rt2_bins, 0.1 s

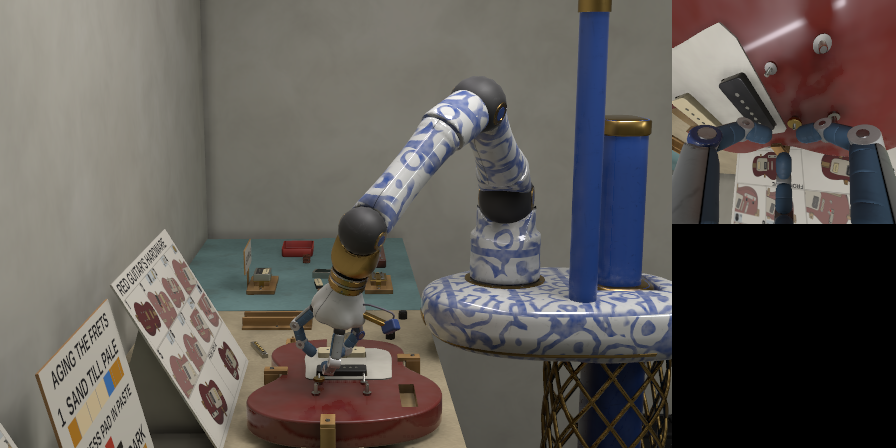R 420 371 87, 25 -28 -93, 77 64 2, 30, tips 0 -23 132, 20 12 133, -20 11 133. Base. Camera 387 1869 600, 1 -98 -19, -100 -1 -1

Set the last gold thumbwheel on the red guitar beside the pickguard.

0 126 110 129 134 129 120 201 128 128 128 128 128 128 128 128 128 128 128 128
